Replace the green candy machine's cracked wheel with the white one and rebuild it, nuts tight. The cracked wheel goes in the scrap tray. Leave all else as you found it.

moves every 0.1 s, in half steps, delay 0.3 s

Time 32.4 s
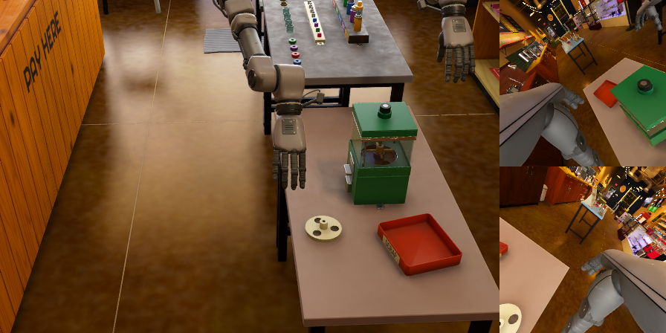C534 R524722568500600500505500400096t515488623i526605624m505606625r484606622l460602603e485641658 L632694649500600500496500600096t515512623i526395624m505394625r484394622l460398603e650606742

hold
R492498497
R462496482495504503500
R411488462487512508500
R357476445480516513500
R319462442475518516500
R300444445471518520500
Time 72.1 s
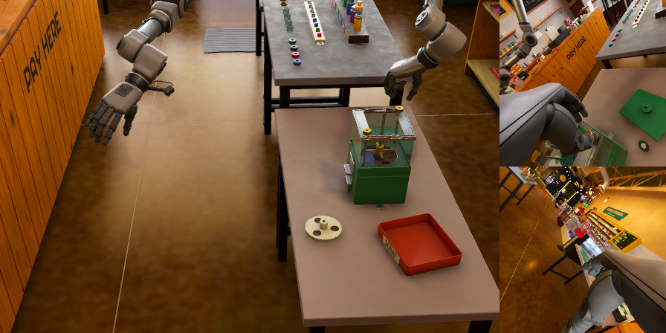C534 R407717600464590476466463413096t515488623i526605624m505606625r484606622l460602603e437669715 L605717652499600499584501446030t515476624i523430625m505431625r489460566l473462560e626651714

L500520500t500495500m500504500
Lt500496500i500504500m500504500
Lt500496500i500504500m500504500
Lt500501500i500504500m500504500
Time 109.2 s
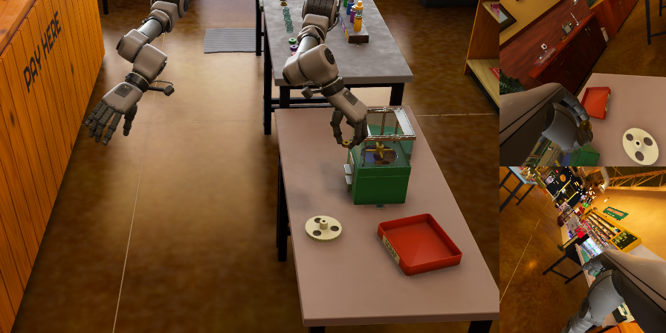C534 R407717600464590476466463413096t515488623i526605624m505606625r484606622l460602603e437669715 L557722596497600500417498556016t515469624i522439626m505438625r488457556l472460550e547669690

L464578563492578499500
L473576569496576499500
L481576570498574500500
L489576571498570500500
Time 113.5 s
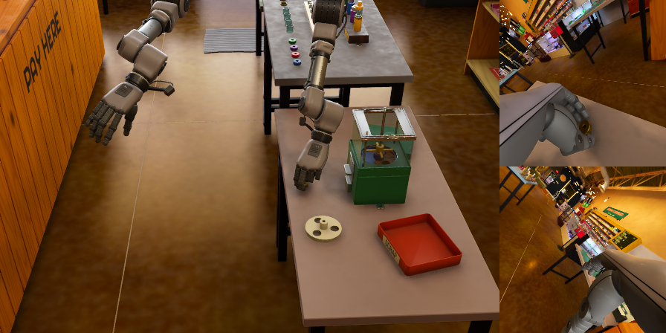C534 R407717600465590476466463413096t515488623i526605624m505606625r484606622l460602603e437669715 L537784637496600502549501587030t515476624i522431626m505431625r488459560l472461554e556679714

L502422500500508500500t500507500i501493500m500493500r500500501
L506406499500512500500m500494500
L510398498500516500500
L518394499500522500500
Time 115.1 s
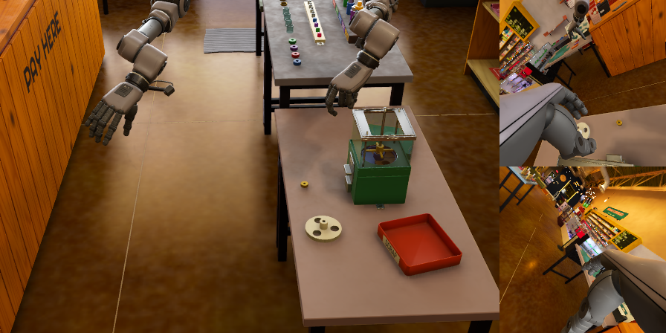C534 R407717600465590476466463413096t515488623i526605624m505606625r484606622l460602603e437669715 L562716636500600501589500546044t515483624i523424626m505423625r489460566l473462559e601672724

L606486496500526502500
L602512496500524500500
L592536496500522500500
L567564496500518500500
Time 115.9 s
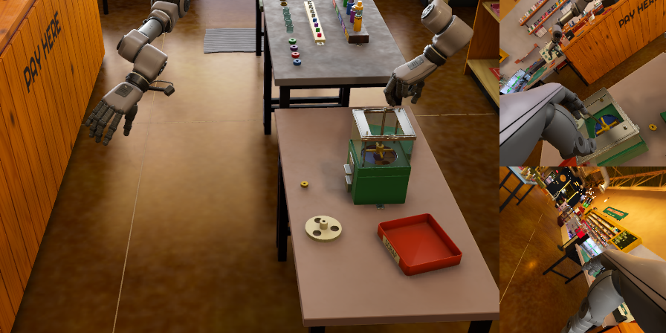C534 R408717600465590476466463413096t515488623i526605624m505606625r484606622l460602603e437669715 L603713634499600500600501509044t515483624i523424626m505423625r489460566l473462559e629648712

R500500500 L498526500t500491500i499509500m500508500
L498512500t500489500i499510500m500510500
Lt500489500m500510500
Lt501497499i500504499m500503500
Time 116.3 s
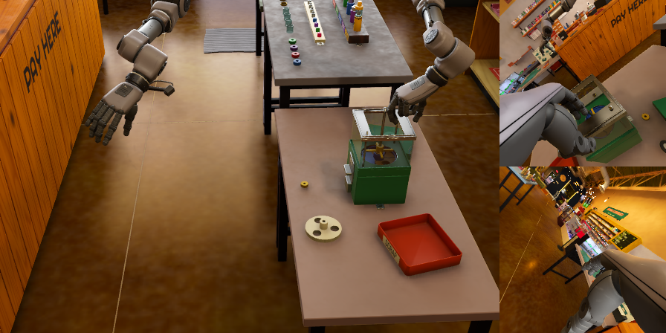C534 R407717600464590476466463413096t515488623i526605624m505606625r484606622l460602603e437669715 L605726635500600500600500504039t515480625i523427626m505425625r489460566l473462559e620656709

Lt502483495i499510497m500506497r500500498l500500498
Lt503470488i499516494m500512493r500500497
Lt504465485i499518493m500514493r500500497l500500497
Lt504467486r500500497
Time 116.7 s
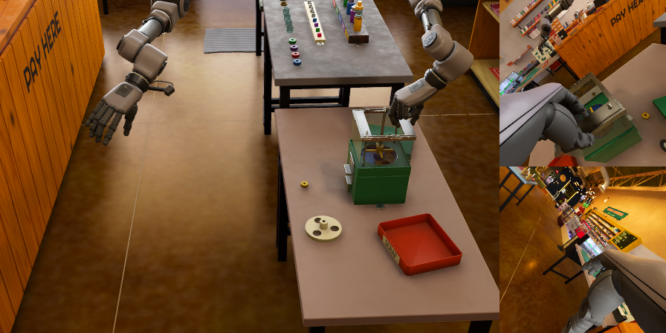C534 R407717600465590476466463413096t515488623i526605624m505606625r484606622l460602603e437669715 L605728635500600500600500504027t515475625i522433626m505433626r489460566l473462559e619657708

Lt504466486i498521493m500516494r500500497l500500498
Lr500500497l500500498
Lt505466486r500500497l500500498
hold
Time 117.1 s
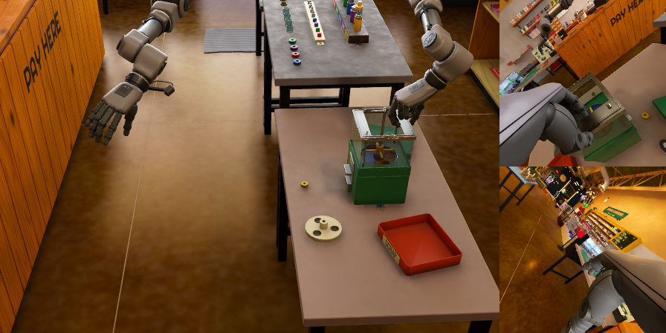C534 R407717600465590476466463413096t515488623i526605624m505606625r484606622l460602603e437669715 L605728635500600500600500504024t514472624i522433625m505433625r489460562l473462556e619657708

Lr500499498l500499498
hold
L500492500
L500484500r500499499l500499498
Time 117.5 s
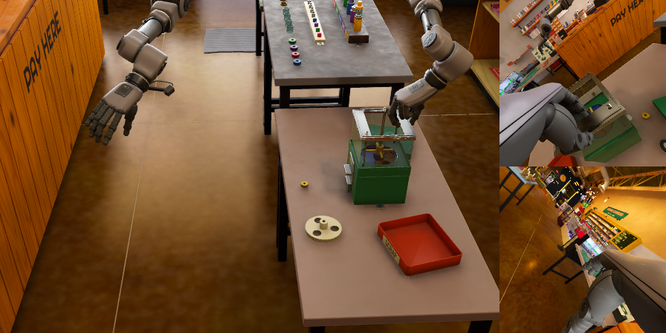C534 R407717600465590476466463413096t515488623i526605624m505606625r484606622l460602603e437669715 L605728635500600500600500504024t514473624i522434625m505433625r489460558l473462554e619657708

L500474500
L500462500
L500446500m500517493r500499499l500499499
L500436500
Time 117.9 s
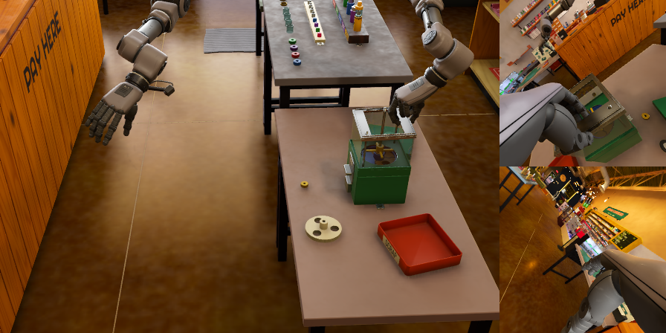C534 R407717600465590476466463413096t515488623i526605624m505606625r484606622l460602603e437669715 L605726635500600500600500504024t514472624i522434626m505433625r488458557l472461552e620656709

L488438514500498502500
L471448532
L449464557500498502500
L434482573500496502500
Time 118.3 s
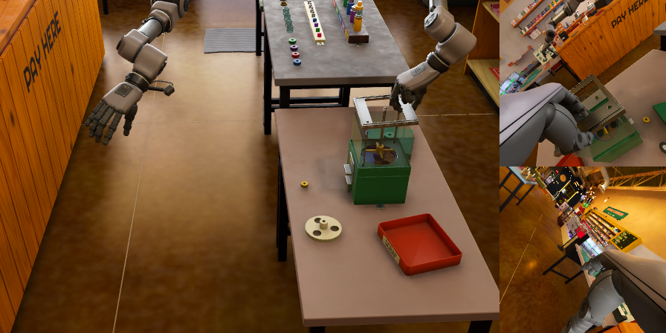C534 R407717600465590476466463413096t515488623i526605624m505606625r484606622l460602603e437669715 L605714635501600500600499505024t514472624i522433626m505433625r488457556l472460550e627650711

L428498586502494502500
L434508587502494502500
L436516589499494504500
L440524590499494504500
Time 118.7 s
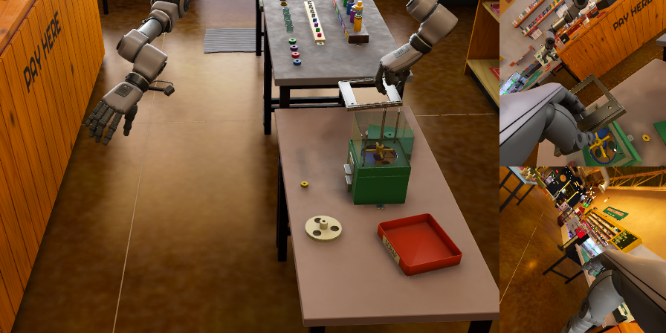C534 R407717600465590476466463413096t515488623i526605624m505606625r484606622l460602603e437669715 L593708648501600499600499507024t514472624i522433626m505433626r488457556l472460550e639635719

L447530593502494502500
L451536594500494502500
L457542595500494502500
L463546593500494502500
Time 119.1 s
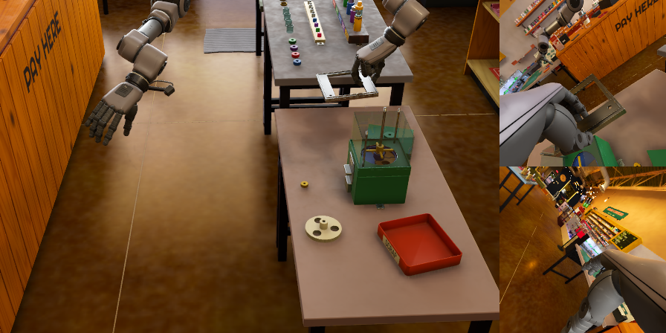C534 R407717600465590476466463413096t515488623i526605624m505606625r484606622l460602603e437669715 L580712668500600500599500512024t514472624i522433626m505433626r488457556l472460550e643628728

L470550592500492502500
L476554589502492502500
L480562588502494500500
L483568586500494500500
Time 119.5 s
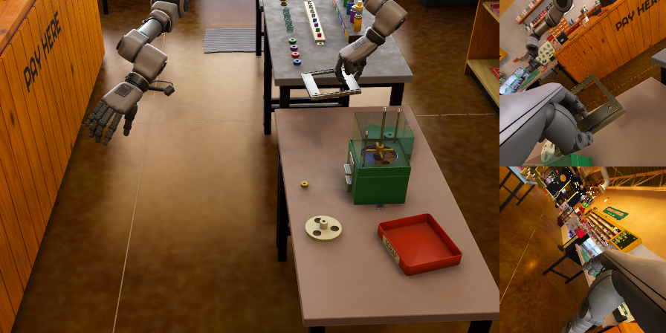C534 R407717600465590476466463413096t515488623i526605624m505606625r484606622l460602603e437669715 L571722689500600499599500517024t514472624i522433626m505433626r488457556l472460550e634640752

L487572583500494500500
L492576578500494502500
L493582570500494502500
L495586560500494500500
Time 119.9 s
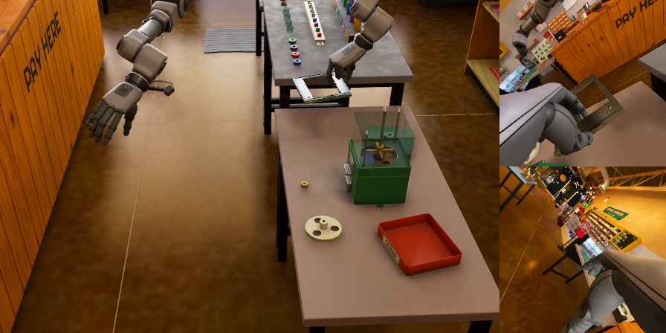C534 R407717600465590476466463413096t515488623i526605624m505606625r484606622l460602603e437669715 L567736708500600500598500522024t514472624i522433626m505433626r488457556l472460550e616648775

L496594552500494500500
L500596542500494500500
L501598533
L499590520500498502500
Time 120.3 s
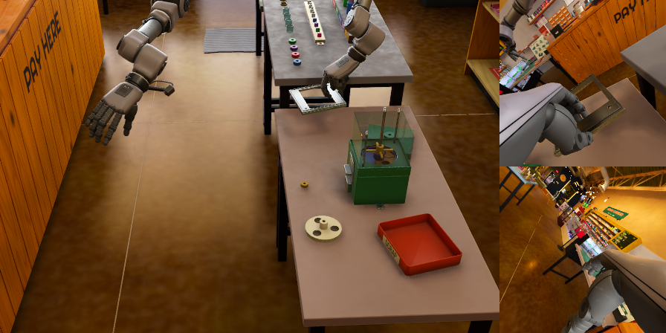C534 R407717600464590476466463413096t515488623i526605624m505606625r484606622l460602603e437669715 L566758724500600500596500527024t514472624i522433626m505433626r488457556l472460550e598653785

L498568510500498502500t506467487m500518492
L501546504500498500500
L502522500
hold
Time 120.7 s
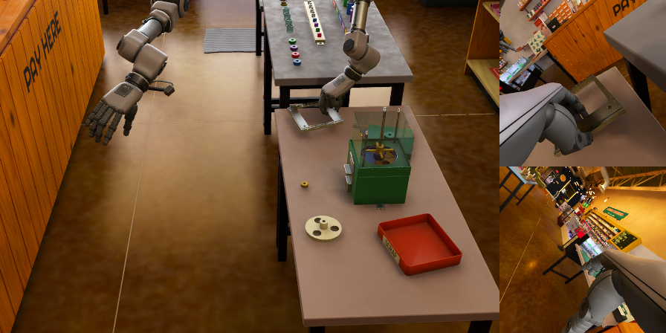C534 R407717600464590476466463413096t515488623i526605624m505606625r484606622l460602603e437669715 L566776729499600500596501529024t514472624i522433626m505433626r488457556l472460550e592660780

L500498500
hold
hold
hold
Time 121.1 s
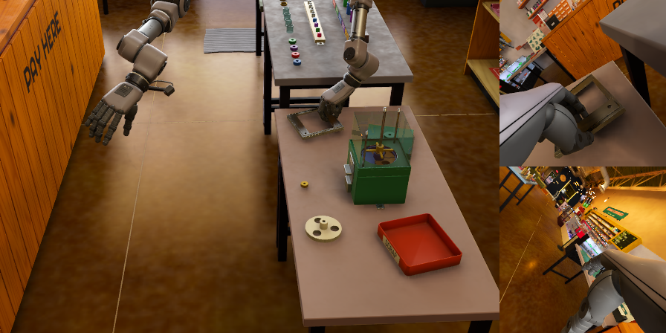C534 R407717600465590476466463413096t515488623i526605624m505606625r484606622l460602603e437669715 L566780729500600500595500530024t515472624i522433626m505433625r488457556l472460550e590664776

L500506502497500508500
L500514502496500514500
L502516500496500510500
L500512498497500506500
L498508500
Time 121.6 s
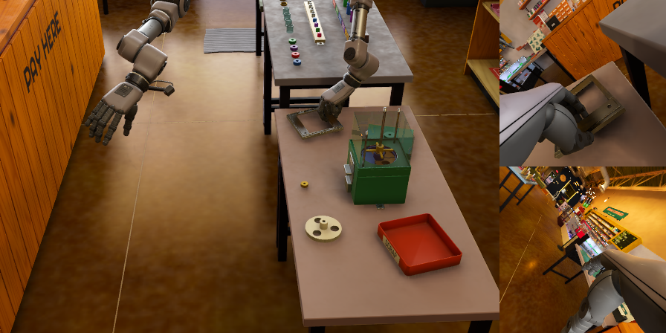C534 R407717600465590476466463413096t515488623i526605624m505606625r484606622l460602603e437669715 L565782730497600499595504530024t515472624i522433626m505433625r488457556l472460550e591665774

hold
hold
hold
L500498502500500500500t503474491i499516495m500513494
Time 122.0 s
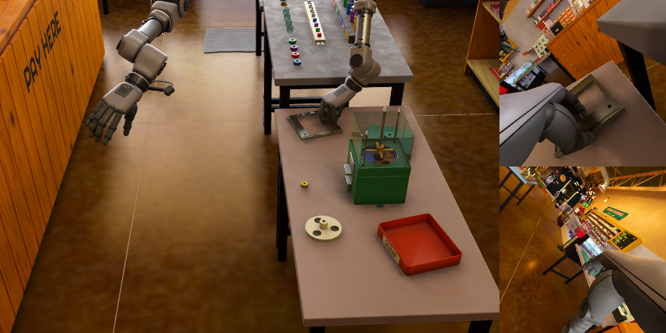C534 R407717600464590476466463413096t515488623i526605624m505606625r484606622l460602603e437669715 L565784729493600497595507530024t515472624i522433626m505433625r488457556l472460550e592666772

Lt501491498i500506499m500505498
L500498500t500501500i500499500m500499500
hold
Li500499500
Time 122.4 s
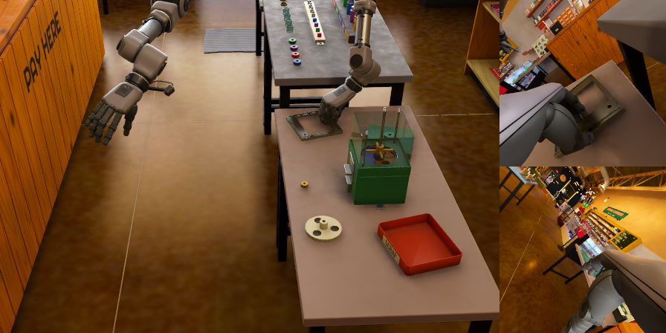C534 R407717600465590476466463413096t515488623i526605624m505606625r484606622l460602603e437669715 L565784729494600497595507530024t515473624i522433626m505433626r488457556l472460550e591666772

Lt500500499m500499500
Lt500502500i500497500m500497500
Lt500506500i501494499m500494499r500501503l500501503
Lt500509500i501492499m500492499r500502506l501502505
Lt500507500r500503506l501503506
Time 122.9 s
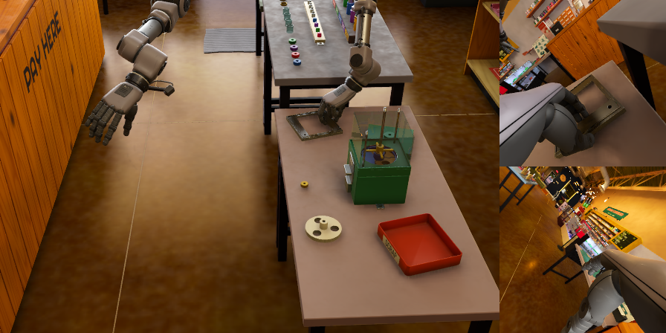C534 R407717600465590476466463413096t515488623i526605624m505606625r484606622l460602603e437669715 L565784729493600497595507530029t515475624i522431626m505431626r488457556l472460550e592666772

Lt500503500i500498500m500498500r500501505l500501505
L500498500r500500504l500500504
L500488500r500500503
L500476500r500500502
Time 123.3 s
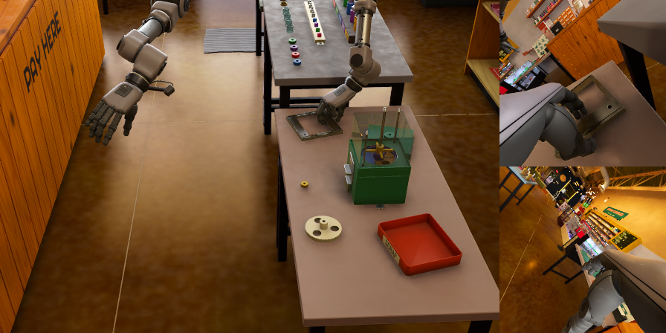C534 R407717600465590476466463413096t515488623i526605624m505606625r484606622l460602603e437669715 L565784729493600497595507530045t515483624i523423625m505423625r489460562l473463556e592666772

L500468500
L500466502
L500474500
hold
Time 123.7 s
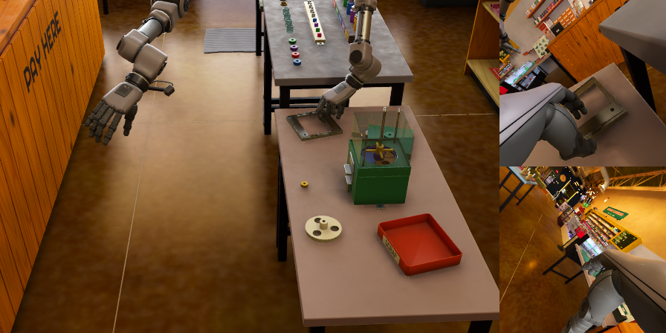C534 R407717600465590476466463413096t515488623i526605624m505606625r484606622l460602603e437669715 L565779729493600497595507530045t515484624i523423625m505423625r489460566l473462559e593663775

L500498500
hold
hold
Lt500501501i500497501m500499501
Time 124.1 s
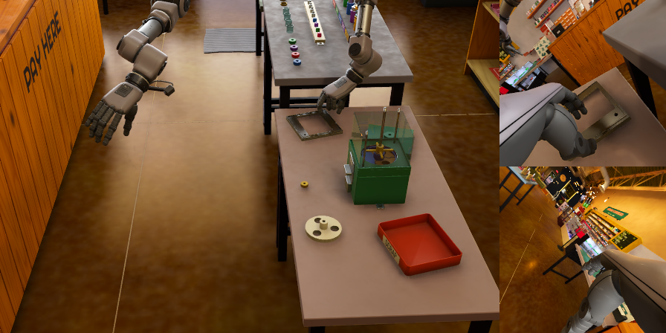C534 R407717600465590476466463413096t515488623i526605624m505606625r484606622l460602603e437669715 L565776729493600497595507530045t515484624i523423625m505423625r489460566l473462559e594661777

Lt500508502i501489502m500493502r500501508l500501503
Lt500519501i502482501m500484501r500495532l501502520
Lt500524498i502481499m500476500r498464552l498485542
Lt500519497i502483497m500478498r495436543l490450543
Lr495443520l487438521
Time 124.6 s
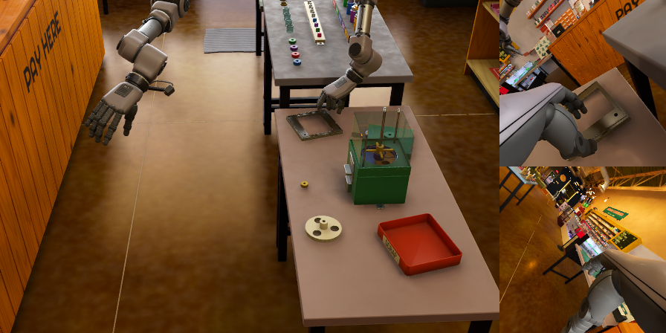C534 R407717600465590476466463413096t515488623i526605624m505606625r484606622l460602603e437669715 L565776729493600497595507530051t515486625i524418627m505421626r489461568l473463560e594661778

Lm500495499r498474502l491457501
Lr499490498l496481494
Ll498493496
Ll499496498
